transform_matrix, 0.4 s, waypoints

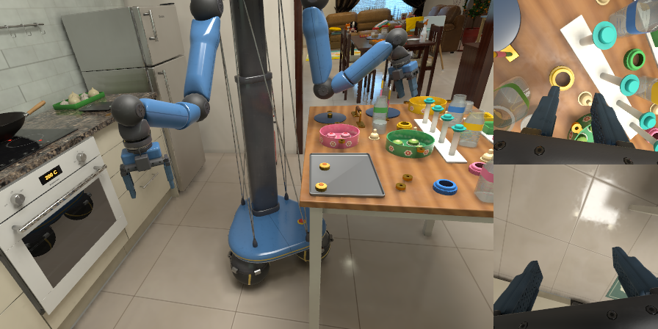R 491 -525 113, 0 0 -100, 0 100 0, 94. L 312 513 151, 19 25 -95, 94 23 25, 43. Base. Camera 1211 -440 519, -85 23 -48, 31 94 -10
right matrix: -1.000 0.000 -0.001 0.491 0.000 1.000 0.000 -0.525 0.001 0.000 -1.000 0.113; gripper: 0.094
left matrix: -0.279 0.941 0.192 0.312 0.941 0.227 0.251 0.513 0.193 0.251 -0.949 0.151; gripper: 0.043
base: 0.000 0.000 0.000

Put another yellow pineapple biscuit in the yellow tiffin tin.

right matrix: -1.000 0.000 0.000 0.491 0.000 1.000 0.000 -0.525 0.000 0.000 -1.000 0.113
left matrix: -0.279 0.918 0.282 0.378 0.957 0.244 0.155 0.379 0.073 0.313 -0.947 0.146
